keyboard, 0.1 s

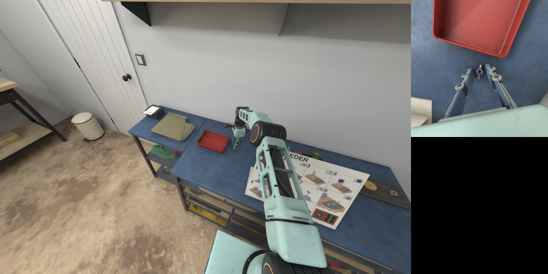R 211 742 656, 0 100 1, -10 -1 99, 34. Base. Camera 1544, 0 71 70, 100 0 0

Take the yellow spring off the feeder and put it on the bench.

> r3
